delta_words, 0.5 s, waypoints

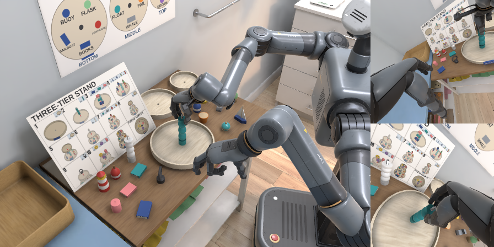R -13 819 920, 0 100 0, -64 0 77, 29, tips 17 23 124, 26 69 124, 6 68 125, -13 42 58. L 94 705 577, 0 100 0, 98 0 -21, 96, tips 17 13 122, 29 -106 123, 6 -107 125, -13 -40 67. Base. Camera 970, 0 68 74, 100 0 0

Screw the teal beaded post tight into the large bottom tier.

R left 1 near 1 ccw 31 open 2t500500499i500500500m500502500r500499501 L near 1t500500500r500500500 B500500500
